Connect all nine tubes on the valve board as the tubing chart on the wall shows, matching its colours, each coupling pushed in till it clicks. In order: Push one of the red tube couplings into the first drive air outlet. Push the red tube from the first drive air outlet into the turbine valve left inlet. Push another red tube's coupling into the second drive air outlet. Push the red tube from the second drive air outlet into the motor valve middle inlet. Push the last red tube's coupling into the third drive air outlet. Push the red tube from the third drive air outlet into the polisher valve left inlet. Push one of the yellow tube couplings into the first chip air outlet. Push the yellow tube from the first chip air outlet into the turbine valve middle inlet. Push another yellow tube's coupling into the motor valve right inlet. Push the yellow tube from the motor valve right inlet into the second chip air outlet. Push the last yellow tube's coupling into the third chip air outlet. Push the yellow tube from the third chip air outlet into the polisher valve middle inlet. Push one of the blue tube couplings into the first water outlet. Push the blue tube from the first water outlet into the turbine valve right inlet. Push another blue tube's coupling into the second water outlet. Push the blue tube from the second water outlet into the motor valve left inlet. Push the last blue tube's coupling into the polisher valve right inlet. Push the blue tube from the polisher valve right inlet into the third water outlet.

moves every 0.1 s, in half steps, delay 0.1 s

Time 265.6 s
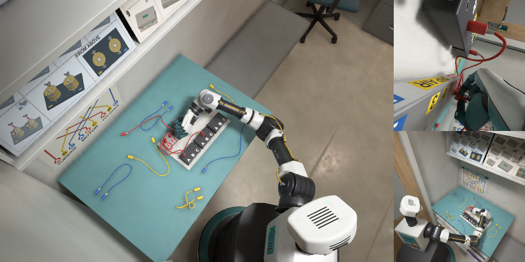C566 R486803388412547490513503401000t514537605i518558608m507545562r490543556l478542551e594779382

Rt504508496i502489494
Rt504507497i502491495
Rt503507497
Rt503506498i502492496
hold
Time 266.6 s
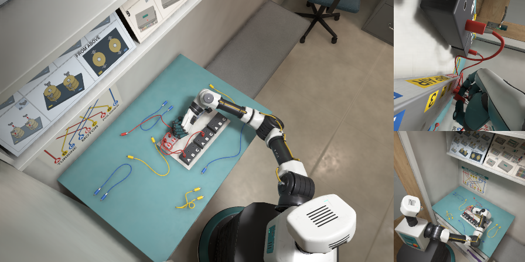C566 R486803388412547490513503401001t516535606i519557608m507545562r490543556l478542551e594778382

Rt501504498i500496498
Rt501502499i500497498m500500502r500500501l501500501
Rm500499503r500499502l501499502
hold
Rm500499502r500499502
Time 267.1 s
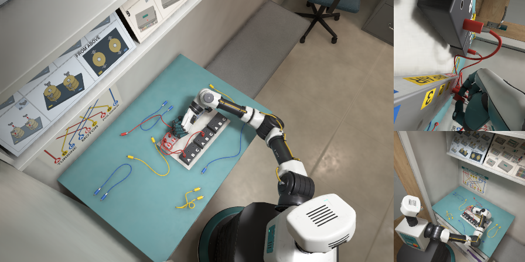C566 R486802388412547490513503401001t516535606i518558608m507545564r490543557l478541552e594777383

R498496495
R493496492
R490496489
R492498490
R495500491
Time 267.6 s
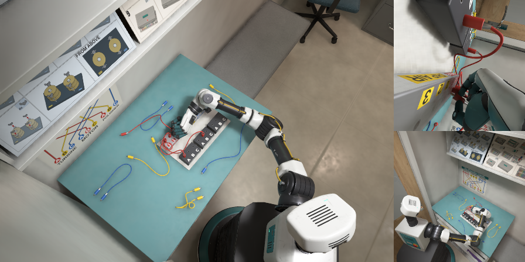C566 R484802387412547490513503401001t516534606i518557608m507544566r490542559l479541553e593779382

R498500495
R501502498
R501502498
hold
hold
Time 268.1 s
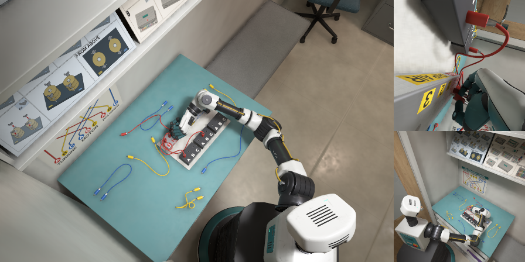C566 R483803387412547490513503401001t516534606i518557608m507544566r490542559l479541553e592780381

R501500498t500504498i501496498l500500501
Rr499500499l500501500
Rt500505498i501495498m500501499r499501498l500501499
R503502499t501506497i501494497m500501498l500501498
Rr500501498
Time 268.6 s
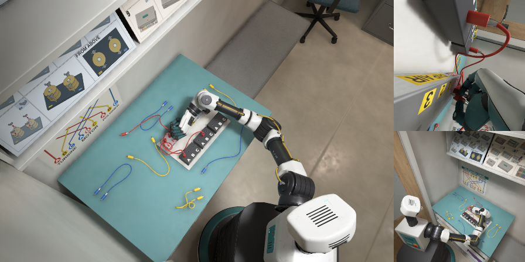C566 R483803386412547490513503401001t515535606i519557608m507544566r490542558l478541553e592780381

Rm500500498
hold
hold
R504498500
R506498501
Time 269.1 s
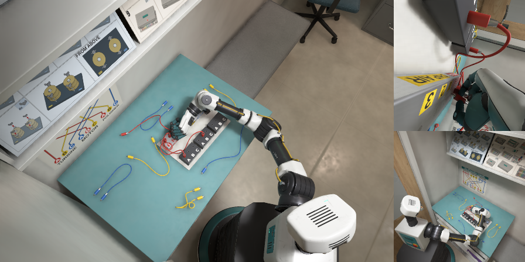C566 R483803386412547490513503401001t515535605i518557608m507545563r490543556l478542551e592780381

R511496501
R511496501
R510496502
R509496500t501505498
R509498500
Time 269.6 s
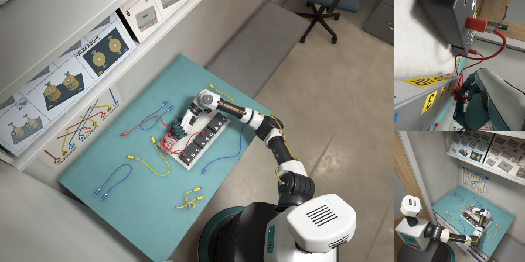C566 R485803387412547490513503401001t515535605i518557608m507545563r490543556l478542551e594779382

hold
R504498500t501506497
hold
hold
hold
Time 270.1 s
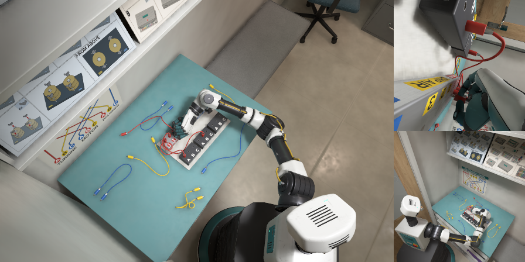C566 R486803387412547490513503401001t515535605i518558608m507545563r490543556l478542551e595778382

R503498499
R503500497
R503502497
R503504499
hold
hold
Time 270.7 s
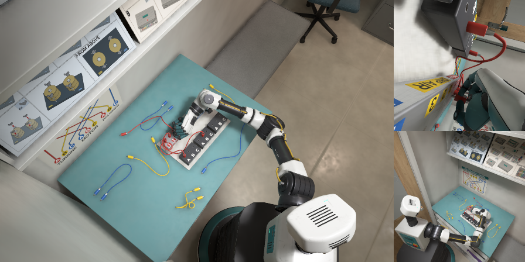C566 R486803387412547490513503401001t514535605i518558608m507545563r490543556l478542551e595778382

R501500498
hold
hold
Rt502508496i502491495m500500501
Rt503515491i504483489m500500502r500500501l501499501
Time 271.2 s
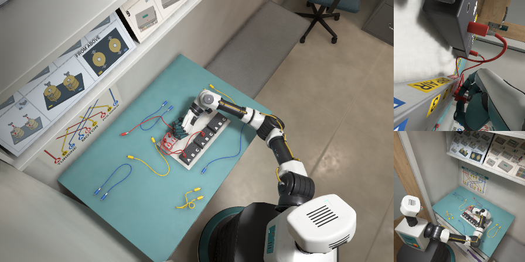C566 R486804387412547490513503401001t514535605i518558608m507545563r490543556l478542551e595778382

R501502498t504523485i505477482m500500501
R503504499t505524484i506476481
R502506501m500500499r500500499l500501499
R501510503i506475481
R501514503
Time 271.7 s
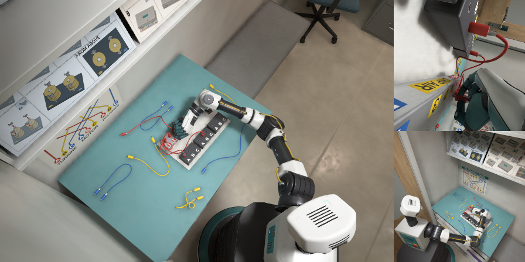C566 R486804387412546490513503401000t513537605i518558609m507545564r490543557l478541552e595778382

R502518505i506475480r500501499
R504518506
R503520508t509522485
hold
R503518508
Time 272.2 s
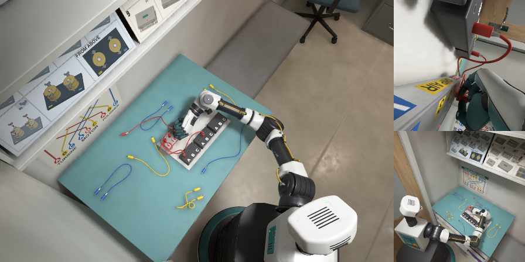C566 R486805388412546490513503401000t511538604i518559609m507545563r490543556l478542551e594779382

R499518506
R497516503
hold
hold
hold
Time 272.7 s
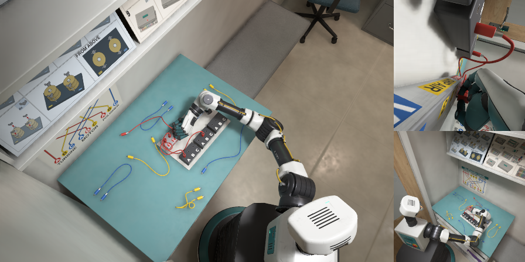C566 R486806388412546490513503401000t513537605i518558608m507545563r490543556l478542551e593780381

R501506503t504512493i503486492
R502500501t500501500i500499500
R500498500t500498500i500502500
R500498500t500495501i500504500
Rt500495501i500503499
R500494496t500497500
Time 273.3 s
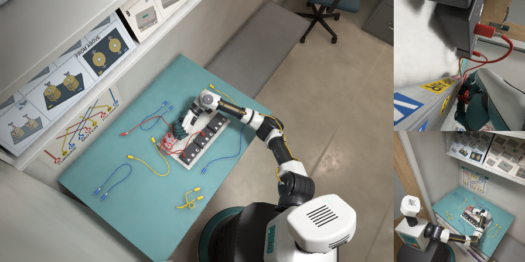C566 R486806388412547490513503401003t513535605i518561609m507545563r490543556l478542551e594779382

hold
Rt502500500m500499503r500498502l500499502
Rt503499501m500500506r500497504
Rt503499501m500500506r500498507l501498506
Rm499500506l500499503
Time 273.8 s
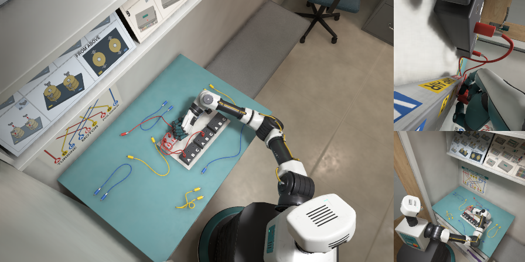C566 R486806388412547490513503401006t515532605i518563608m507544566r490541558l478541552e594779382

R502492496t502499501m499499505r500500503l501497504
R502484495r500500502l501499503
R501476494m500500502r500500502
R500474496r500500502
R499474497r500500502l500500501
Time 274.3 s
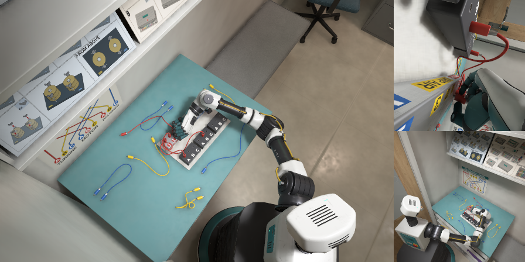C566 R486804388412547490513503401007t517531607i518563608m506543573r490541564l479539558e594778382

R499478497m500500501l500500501
R499482497
hold
hold
hold
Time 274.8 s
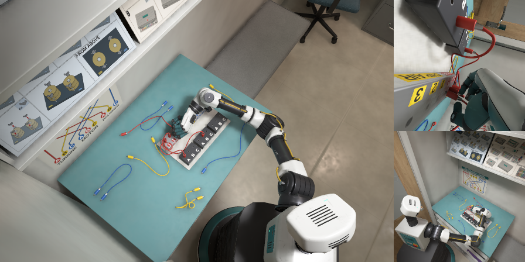C566 R485799388412547490513503401007t518531607i518563608m506543574r490541566l479539559e594777383

Rt500505500i500495500
R502498496
Ri501495500
R500496496i501494500
Ri501494500
R502496496t500497499i500499499
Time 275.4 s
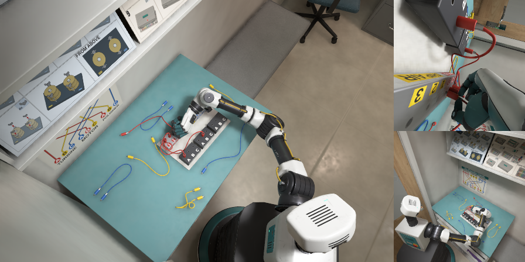C566 R485800387412547490513503401000t518535607i519558608m506543574r490541566l479539560e594777383

Rt501506495i501493495m500500499r500500499l500500499
Rt502515490i503487490m500500497r500500497l500500497
Rt503522486i505481485l501500497
Rm500500497r500500497
Rt503521487i504481487m500500497r500500497l501501497
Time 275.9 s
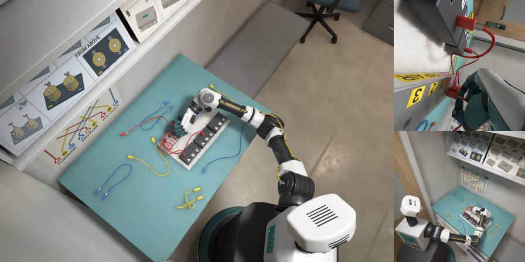C566 R485799387412547490513503401000t518539603i519552605m506543571r490541564l479539557e594777383

Rm500500497
Ri504481487m500500497r500500497
Rt501506498i501495499m500500504r500500504l500500504
Rt502516491i503487492m500500503r500500502l500500502
Rt504524482i505480483m500501500r500501499l500501500
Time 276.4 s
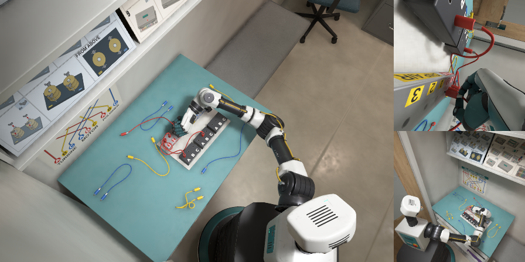C566 R485799387412547490513503401000t518540605i520550606m506543568r490540561l479540555e594777383

Rm500500497r500500497l500500498
Rt504524481i505479482m500500497r500500497l500500498
Rm500500497r500500497l500500498
R503502497m500500497l500501498
Rm500500497r499501497l500501498
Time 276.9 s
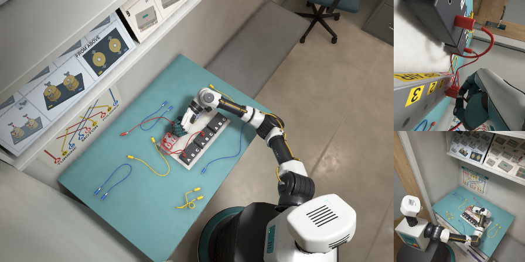C566 R485799387412547490513503401000t518541606i520550607m506544567r490541559l479540554e594777383

R503504499m500500497l500501498
R502506501i505478481m500501498l500501498
R502508501r500501499
R501512503m500501499
R501516503r500501499
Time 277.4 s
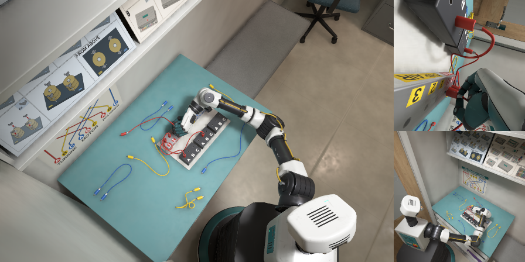C566 R485799387412547490513503401000t518541606i520550607m506545563r490542556l478542551e594777383

R502518505
R503512503t504525481
R503508499r500501500
R503506497
R501506498t505525480i506477480
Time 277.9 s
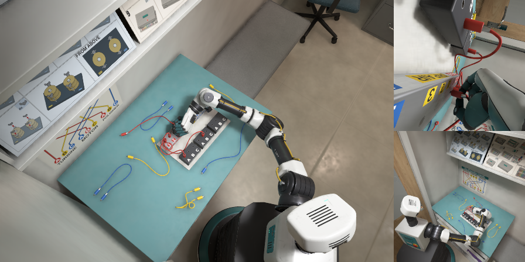C566 R486802389412547490513503401000t517542606i519551608m506545561r490543556l478542551e594778382

R497504497
R495504496
hold
hold
R500502496
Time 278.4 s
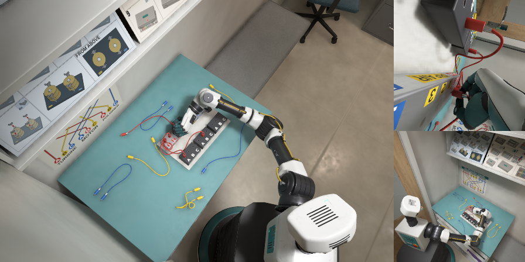C566 R485802389412547490513504401000t517542607i519551608m506545560r490543556l478542551e593778382

hold
hold
R502502496t505524480
R503500497t503518486i504483486m500499505r500499502l500499501
R503500497t501505495i501497495m500498510r500499503l501499503
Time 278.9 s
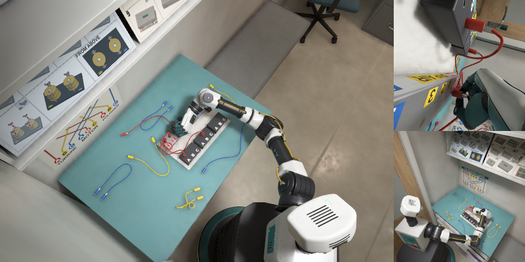C566 R485802388412547490513504401000t517542607i519551608m506545560r490543556l478542551e593778382

R503498497t500494500i499507500m500499509r500498508l501497506
R504498495t500493500i499508500m500500508r500498507l501498507
R504498495m500500506
R502496496i499504500m500500506r500499503
R500496496i500501500m500499508l500500501
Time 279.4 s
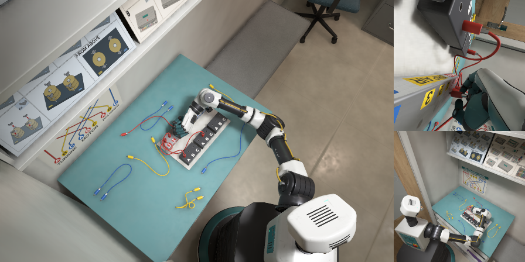C566 R486802388412547490513503401000t517536606i518558608m506543568r490540564l479539558e595777383

Rm500500508
Rm500501508
Rm500503507
Ri500499500
hold
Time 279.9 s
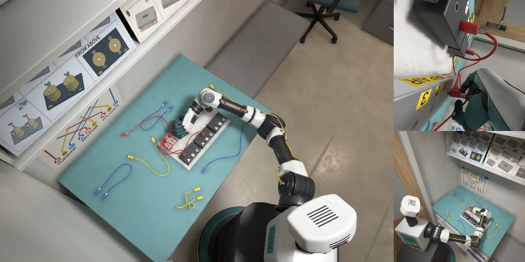C566 R486801388412547490513503401002t517535606i518561608m506543576r490540566l479539559e595777383

Ri500497499m499501503
Rm499501502
R497502501i500496498
R495502502m500501501
R492502503i501496498
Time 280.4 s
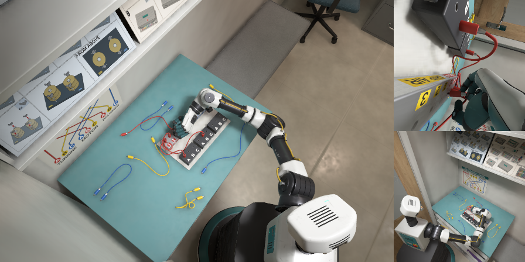C566 R486801388412547490513503401003t517535606i518561609m506545577r490540566l479539559e595777383

R490502502m500501501
R490504502i501495498m500500501
R493504501m499500500
R493504501
Ri500497498m500499500
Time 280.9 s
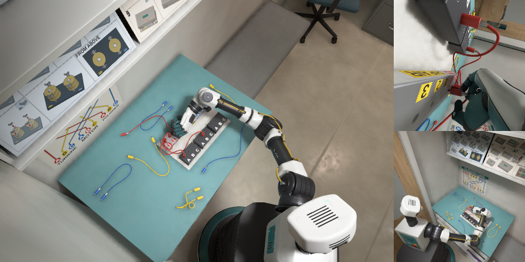C566 R484801388412547490513503401002t517535606i518559608m506545576r490540566l479539559e592778382

hold
hold
hold
Ri500499499m500500501
R501506498
R498508499i500500499
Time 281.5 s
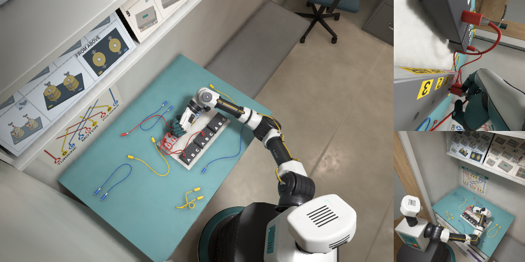C566 R484801389412547490513503401000t517535606i519557607m506543574r490540566l479539559e591779382

Rm500500502
Ri499501500
Rm500500503
Ri499501501
Rm500500503
hold
Rm500501503
R496506498
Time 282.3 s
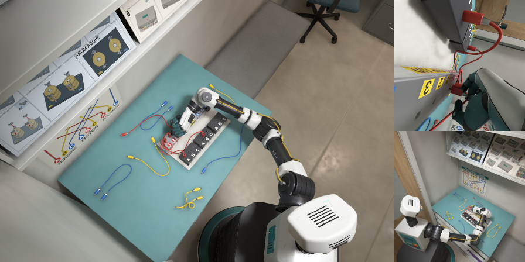C566 R484801389412547490513503401001t517535606i518559608m506543573r490540566l479539559e590779381

R495508498m500501503
R494508499
hold
R498506499
hold
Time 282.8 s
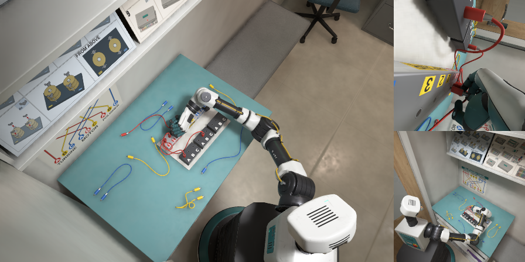C566 R483801389412547490513503401001t517535606i518559608m506543574r490540566l479539559e589780381

hold
R502502496t500496500i499504500
R502496496
R502492496
R503490497i500501500
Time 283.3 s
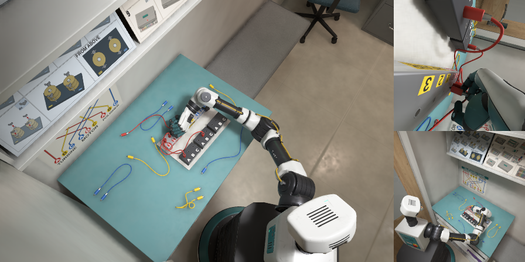C566 R483801389412547490513503401005t517532606i518562608m506544575r490540566l479539559e589780381

R506486496
R509484495
R514486493m499500500
R518490490m500500498
R517498492
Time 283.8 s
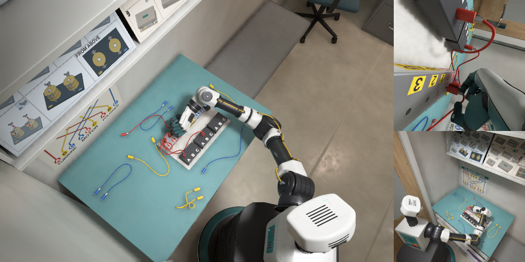C566 R484799389412547490513503401007t517531606i518563608m506544576r490540566l479539559e592778382

R514504493
R509510495
R504510495
R502508496
R501504498
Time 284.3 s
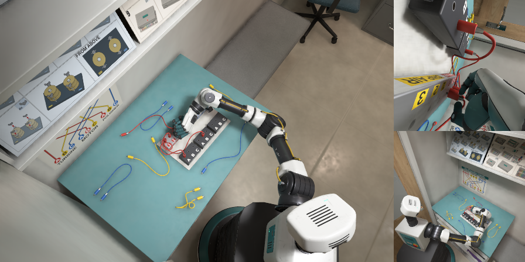C566 R486800388412547490513503401007t517531606i518563608m506544574r490540566l479539559e595776383

hold
R501498498
hold
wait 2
R503498497t500505500i500495500
hold
